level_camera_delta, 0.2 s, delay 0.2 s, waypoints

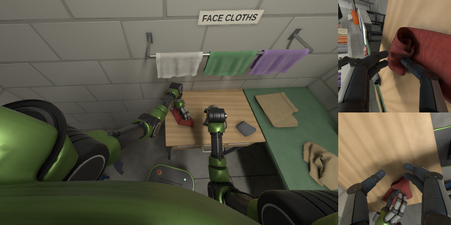R 257 730 361, 3 100 8, -34 9 -94, 40, tips 0 -29 145, 12 28 147, -12 28 147. L 123 793 408, 42 52 -75, -25 86 45, 27, tips 0 23 146, 12 -22 147, -12 -21 147. Base. Head 14 60. Camera 1637, 0 87 50, 100 0 0

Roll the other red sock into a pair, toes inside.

R500500500499500501501t500500500i500501501m500500500 L495488510500500500503t500503500i500501500m500501500 B500500500
